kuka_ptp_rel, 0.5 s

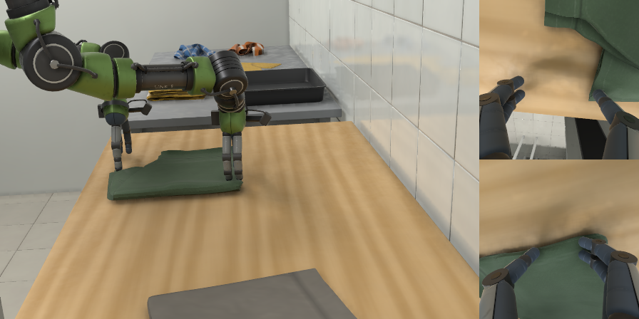R joints -10 7 79 38 -69 109, 515 -79 31, 0 0 -100, -30 -96 0, 60, tips 0 -40 146, 12 38 147, -12 38 147. L joints -8 -26 108 39 -84 84, 272 127 24, 0 2 -100, -16 -99 -2, 106, tips 0 62 146, 12 -61 147, -12 -61 146. Torso joints 727. Base. Camera 253 -1423 500, 19 93 -31, 98 -21 -5

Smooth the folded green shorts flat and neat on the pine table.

R: PTP_REL {A1 -0.12, A2 -0.74, A3 4.69, A4 -0.97, A5 -2.80, A6 3.03}
R: GRIP(59.9)
R: SET_middle({middle_x 0.0, middle_y -0.1, middle_z -1.0})
L: PTP_REL {A1 -0.82, A2 -0.27, A3 3.37, A4 -0.77, A5 -1.99, A6 2.27}
L: SET_thumb({thumb_x 0.0, thumb_y 0.2, thumb_z -1.2})
